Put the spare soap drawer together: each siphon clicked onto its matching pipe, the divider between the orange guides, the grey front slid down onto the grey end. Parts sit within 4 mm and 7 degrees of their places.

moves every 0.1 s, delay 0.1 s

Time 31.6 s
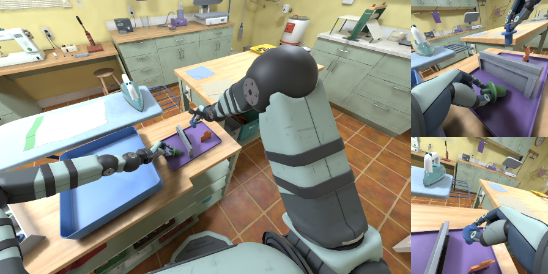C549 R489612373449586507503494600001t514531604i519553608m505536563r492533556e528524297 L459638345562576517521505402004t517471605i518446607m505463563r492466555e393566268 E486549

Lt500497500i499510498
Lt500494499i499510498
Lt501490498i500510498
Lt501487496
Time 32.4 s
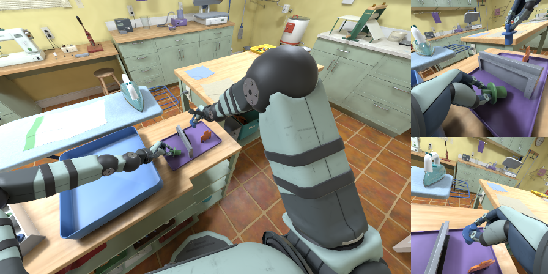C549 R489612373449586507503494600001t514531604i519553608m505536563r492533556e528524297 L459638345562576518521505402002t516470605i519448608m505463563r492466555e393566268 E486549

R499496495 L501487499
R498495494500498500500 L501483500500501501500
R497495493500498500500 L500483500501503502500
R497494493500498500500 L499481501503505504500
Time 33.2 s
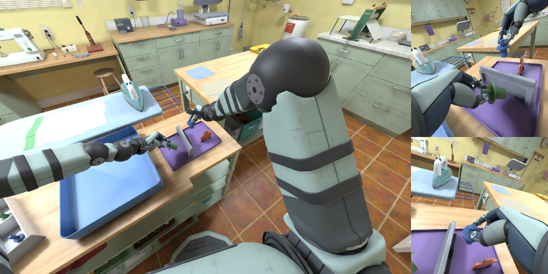C549 R487609369449586504498494600001t514531604i519553608m505536563r492533556e528521294 L457624346556581515509512401001t516469604i519447608m505463563r492466555e393557265 E486549

R496494490500497500500 L490472506507512511500e500488494
R494494489500496500500 L491480505507513511500
R494495488500496500500 L493488504507513511500
R494497488500497500500 L495492504507512511500
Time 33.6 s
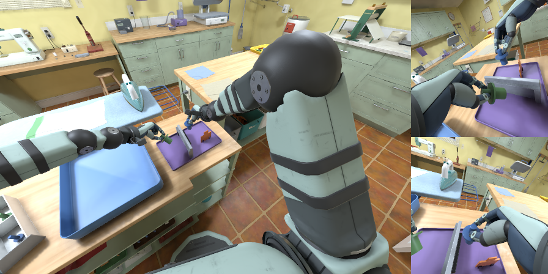C549 R484606365448585501492494600001t514531604i519553608m505536563r492533556e529519291 L453613348544589515485523404001t516469604i519447608m505463563r492466555e392551262 E486549

R494498487500496500500e503498498 L495492504507512512500
R493499486500496500500e508498501 L494494504507513512500
R494499486500496500500e506498501 L494494504507513511500
R493499487500496500500e501498499 L493494505507512511500
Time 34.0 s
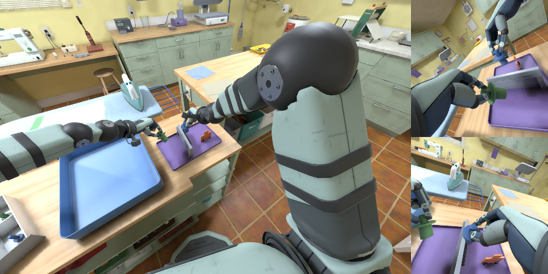C549 R481605360448586498487494599001t514531604i519553608m505536563r492533556e530517290 L450611350533593516466528410001t516469604i519447608m505463563r492466555e394548262 E486549

R493499486500496500500 L492496504507512511500
R493499486500497500500 L492496504507512512500
R493499487500497501500 L492495505507512512500
R494500487500496501500 L492495505507513512500
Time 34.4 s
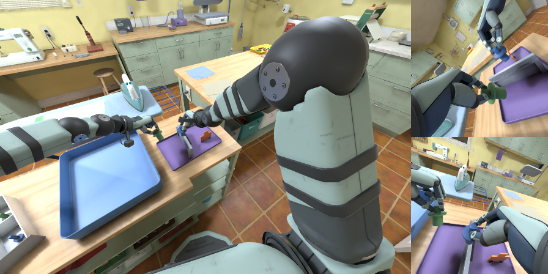C549 R478605354449586495482494598001t514531604i519553608m505536563r492533556e530516288 L445609353519596522443529423001t516469604i519447608m505463563r492466555e396546263 E486549

R495499488500496500500 L492496505507513511500
R495499489500497500500 L492496505507512511500
R495499489500498500500e503500501 L492496504507512511500
R495500490500498500500e506500503 L492496504507513512500
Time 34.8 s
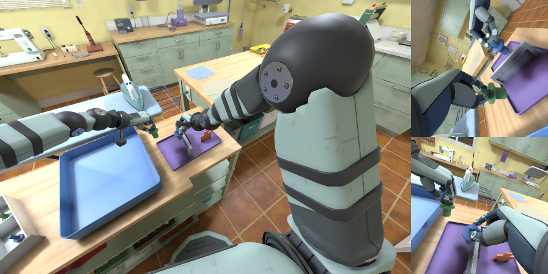C549 R475605350448585493477494597001t514531604i519553608m505536563r492533556e529515286 L441608355509595528428526436001t516469604i519447608m505463563r492466555e398543264 E486549

R496499491500497500500e506500504 L493496504507513512500
R497499492500497500500e503500502 L493496504507512511500
R497499492500498500500 L492496504507512511500
R497500492500498500500 L492496504506512511500
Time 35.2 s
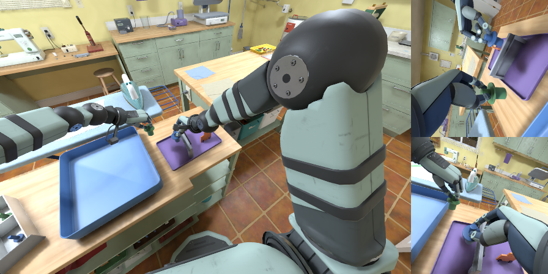C549 R473605345449585491473494596001t514531604i519553608m505536563r492533556e531514287 L436606358498592539412517456001t516469604i519447608m505463563r492466555e400541265 E486549

R497499492 L492496504506512511500
R498499494500499500500 L493497503506510510500
R498499495500498500500 L495497502505509508500
R498499495 L496497502504507506500
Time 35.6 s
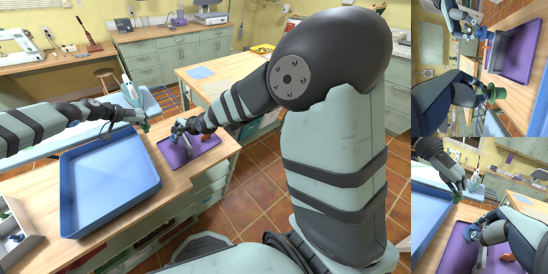C549 R471605343449586490471494596001t514531604i519553608m505536563r492533556e531514285 L433605360492588547404506472001t516469604i519447608m505463563r492466555e403539267 E486549

R499499495 L497498501503505505500
L499498500
hold
R501500499
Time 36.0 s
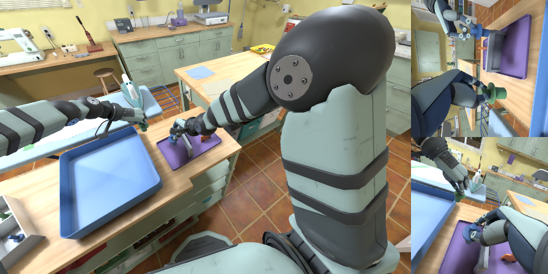C549 R471605341450586489470494595001t514531604i519553608m505536563r492533556e530514285 L431605361490586551402501478001t516469604i519447608m505463563r492466555e404538267 E486549

hold
hold
hold
R501499499 B500502503
B500510512
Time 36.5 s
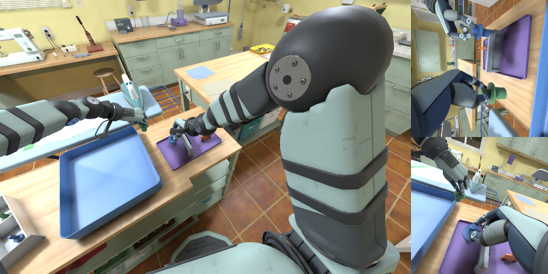C549 R470605341450586489470494595001t514531604i519553608m505536563r492533556e530514285 L431604361490586551402502478001t516469604i519447608m505463563r492466555e404538267 E486549

B500521525
B500532538
B500541550
B499549560
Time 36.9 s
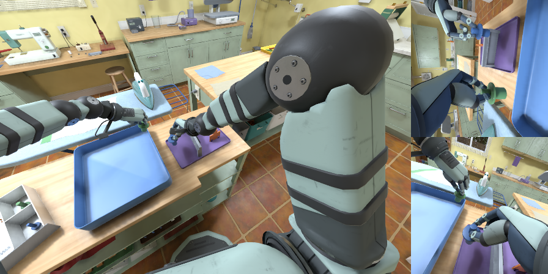C549 R470605341449585489470494595001t514531604i519553608m505536563r492533556e528514284 L431604361489586550402501478001t516469604i519447608m505463563r492466556e402538266 E486549

B499555568
B498559572
L501498498 B498561575
B498562576
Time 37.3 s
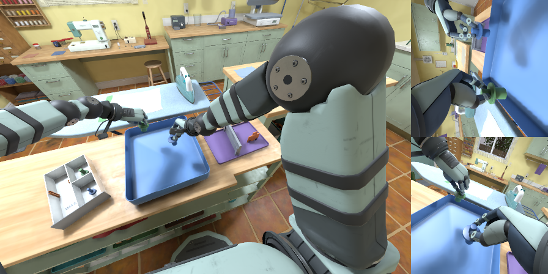C549 R470605341449586489470495595001t514531604i519553608m505536563r492533556e530514284 L431605361490586551402502478001t516469604i519447608m505463563r492466556e404538266 E486549

B498560574
B498555567
B499549560
B499542552
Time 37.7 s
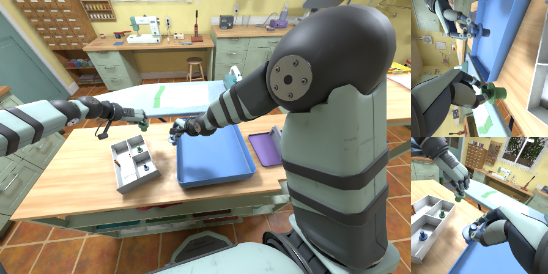C549 R471605341450586489470495595001t514531604i519553608m505536563r492533556e532514284 L432605361490586551402502478001t516469604i519447608m505463563r492466556e405538267 E486549

B500533540
B500523528
L503499500500500501500 B500512514
hold
